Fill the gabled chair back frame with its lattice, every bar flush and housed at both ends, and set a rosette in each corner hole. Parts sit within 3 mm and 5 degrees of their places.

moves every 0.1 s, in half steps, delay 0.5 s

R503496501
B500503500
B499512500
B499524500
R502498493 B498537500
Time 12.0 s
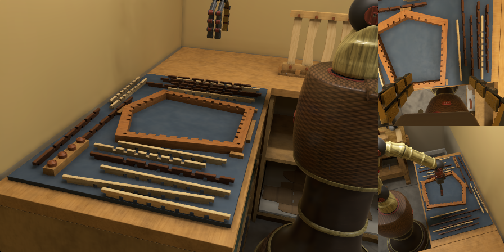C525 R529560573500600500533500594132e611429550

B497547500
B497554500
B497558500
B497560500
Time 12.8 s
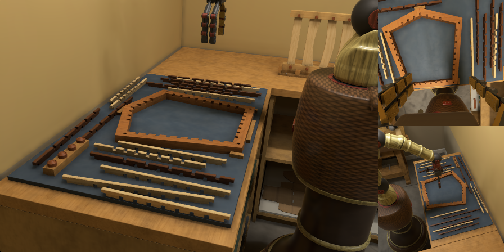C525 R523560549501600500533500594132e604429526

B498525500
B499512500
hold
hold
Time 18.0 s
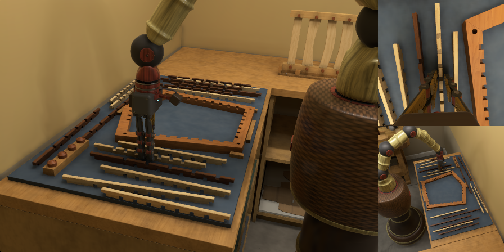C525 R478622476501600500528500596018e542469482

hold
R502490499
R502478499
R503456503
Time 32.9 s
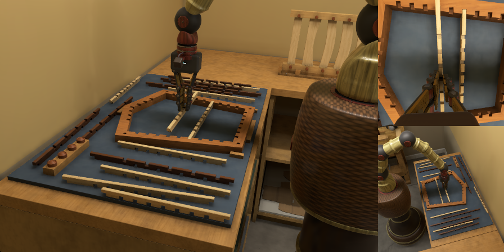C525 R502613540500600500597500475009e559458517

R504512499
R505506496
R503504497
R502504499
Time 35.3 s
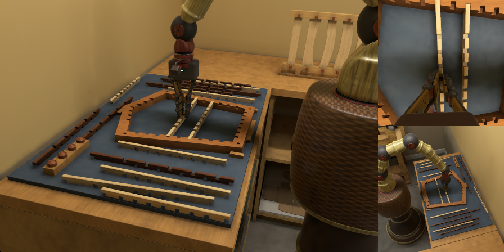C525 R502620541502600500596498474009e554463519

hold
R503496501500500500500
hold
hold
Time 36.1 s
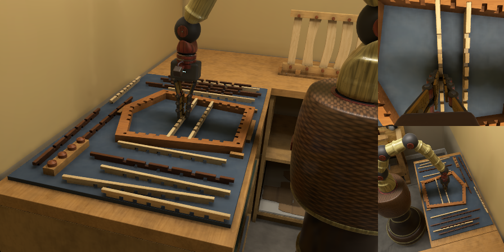C525 R502620541500600500597500474009e555463519

hold
hold
hold
R502498499
hold
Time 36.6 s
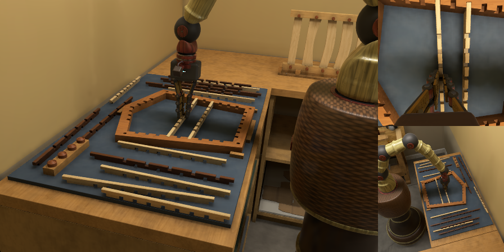C525 R502620541500600500597499474009e555463519

R502494499
R501484502
R496468508501500502500
R485450519
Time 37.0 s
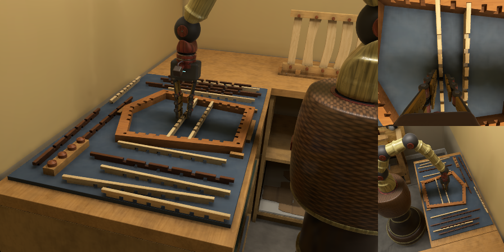C525 R502620541500600500597500474020e555463519

R468444537501498502500
R442458562501498502500
R424480583501498504500
R411494595
R410496600501498504500
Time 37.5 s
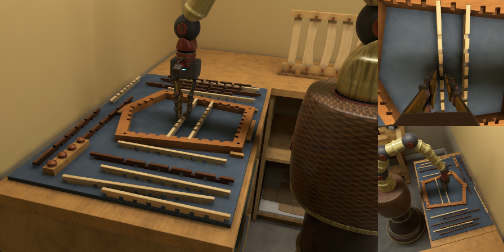C525 R501616542500600500597500474020e557460519

R412496599502498506500
R412494599502498508500
R411494597502498508500
R409496598
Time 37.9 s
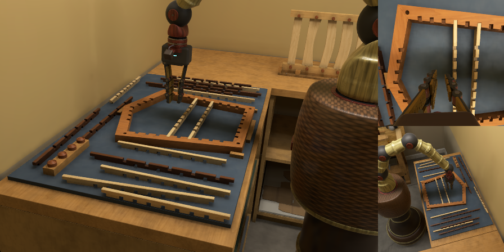C525 R489610555498600500597502475020e553464525

R407498599502498506500
R411500595502498508500
R418500587
R430502577504498507500
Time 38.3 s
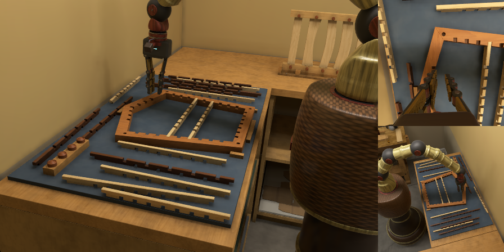C525 R470610575496600500597504476020e546477536

R449502556
R465502536
R484498516
R497496503
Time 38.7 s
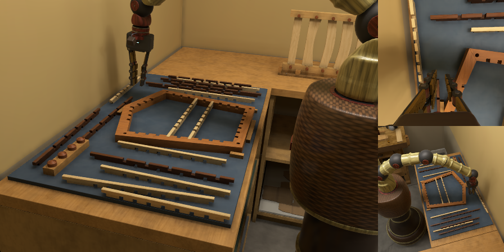C525 R452610595493600500597507477020e538497545

hold
R503494497501500502500
hold
R503498497
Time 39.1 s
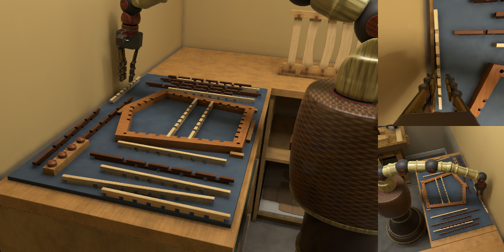C525 R442611606491600501597509478020e534513550

R503504497
R503514495
R503522495
R501526496
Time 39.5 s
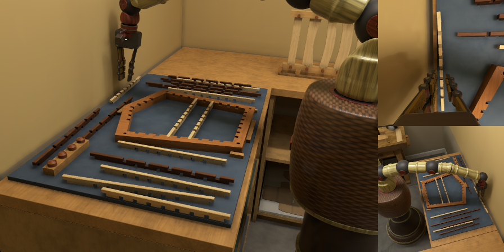C525 R441611606490600502597510478020e534513550

R501526496
R501526496
R501522497
R503522497
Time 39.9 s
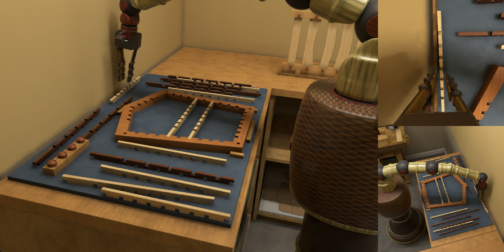C525 R441613606490600502597510478020e534515550

R503514497
R503506497
R503498497
hold
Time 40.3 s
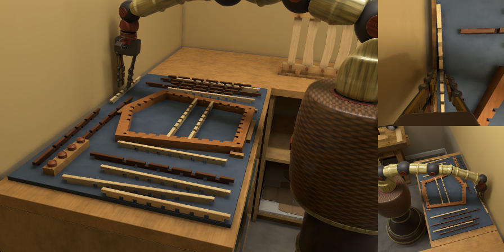C525 R441619606490600502597510478020e533520550

hold
hold
R505496496500500500480
hold
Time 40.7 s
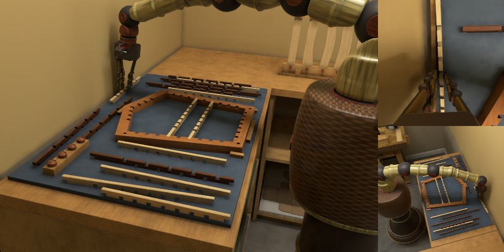C525 R440623606490600502597510478020e533523550

hold
hold
hold
hold
hold
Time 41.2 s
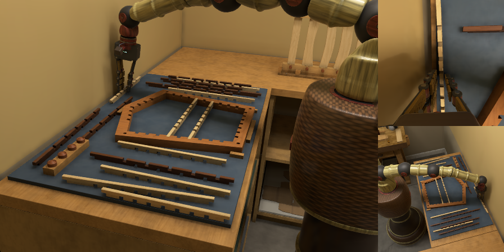C525 R440623606490600502597510478020e533523550

hold
R505492496
R505482496
R505466496
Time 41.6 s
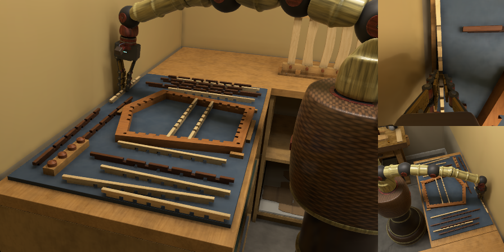C525 R440623606490600502597510478009e533523550

R510446493
R519432486
R535440470
R553458454
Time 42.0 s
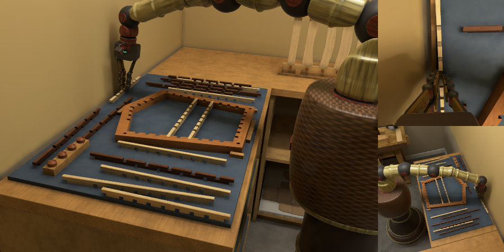C525 R440622606490600502597510478009e533522550

R572480437499500496500
R586488427499502496500
R597496417498502494500
R606496410
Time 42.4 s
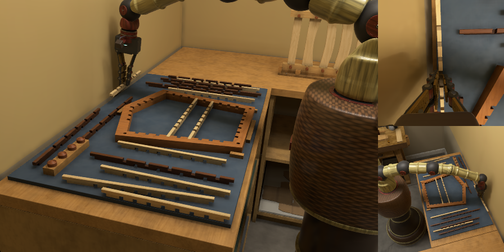C525 R442612605490599502597511478009e535507548

R608496409498502494500
R609496409498502494500
R609498409
R607498407498500494500
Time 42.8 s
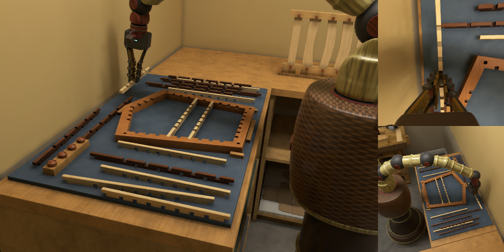C525 R457609592490600502597510478009e543485541

R609496409498502492500
R608496409
R608498409496502495500
R608498409
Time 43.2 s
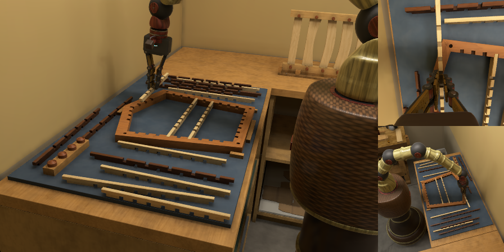C525 R478609574493600502597508477009e553468532

R608498409498500494500
R608498409498502494500
R602506417
R586514429497502497500
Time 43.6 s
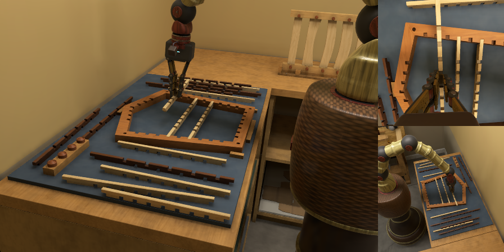C525 R499609556495600502597505476009e563457523

R563520448
R535518472499500496500
R516510491
R506504498
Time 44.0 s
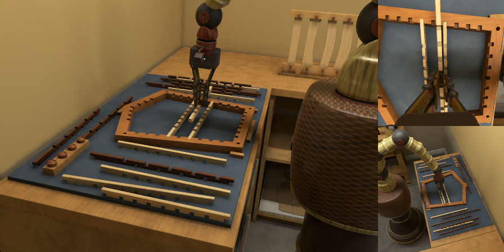C525 R521609537498600501597502475009e573449514

hold
hold
hold
R501504502495500491500
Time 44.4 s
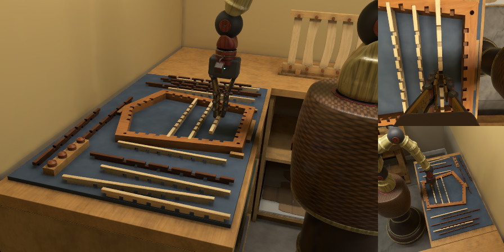C525 R532613528500600501597500474009e573449511

R501512504492500482500
R499516504495500483500
R501516502
R503510497
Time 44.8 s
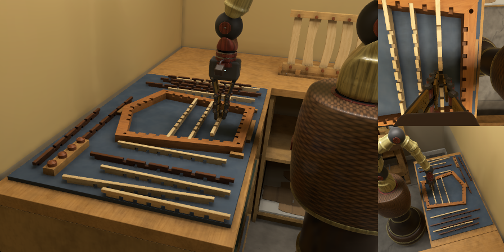C525 R532613528500600500597500474009e573449511

R505506496
R503504497
R502508499
R501504502500500500500
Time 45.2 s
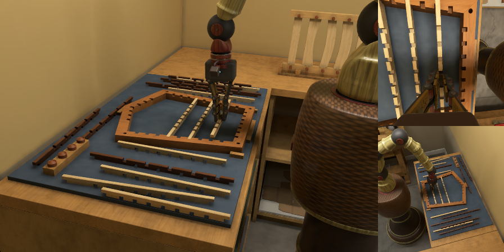C525 R531616528510599497596490475009e568453514

R502504506
R502504508
R502502508
R502502506
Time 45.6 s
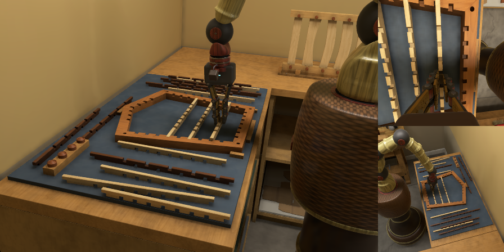C525 R532618528509600497596490474009e567454514

R499502504
R497502503
R494502502
R494502502
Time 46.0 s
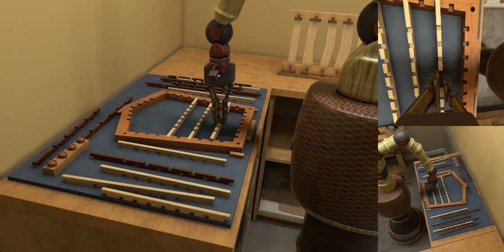C525 R532618528510599497596490474009e566454514

R494500502
R496498501500500506500
R496498501501500510500
R501500502502500512500
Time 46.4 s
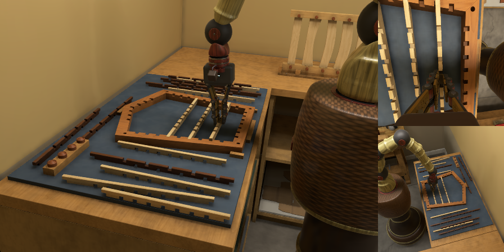C525 R531619528510599497596490473009e566455514

R503502501504500511500
R503504501503500510500
R502504499502500508500
R503502501502500506500
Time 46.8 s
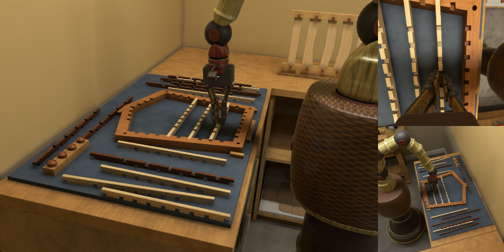C525 R531619528507600497596492474009e566455514

R503500501
hold
hold
R503498501
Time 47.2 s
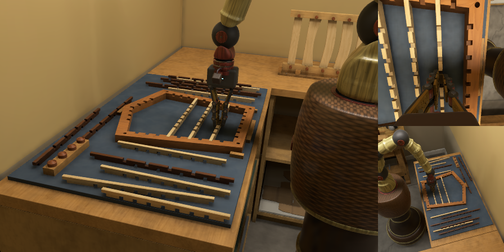C525 R532620528501600499597499474009e568454514

hold
hold
hold
hold
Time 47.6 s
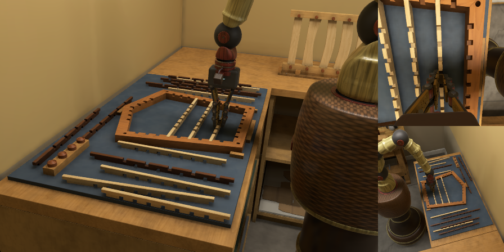C525 R532620528500600500597500474009e569454514

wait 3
R503496501500500500510
hold
hold
R502498499
hold
hold
R503494501
R503484501
